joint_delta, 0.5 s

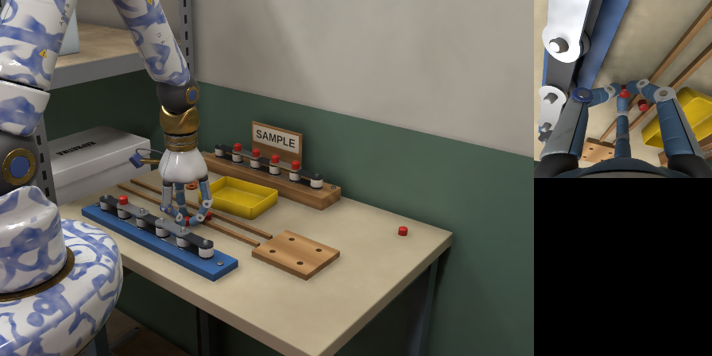R joints -7 26 -3 129 4 25 2, 412 30 17, 1 1 -100, 100 -1 1, 10, tips 0 -11 145, 13 7 146, -13 6 146. Torso joints 516. Base. Camera -257 -718 536, 71 58 -40, 63 -77 0

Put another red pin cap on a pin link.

R437363473560502577636490t500515492i479489486m521489486 B500500500
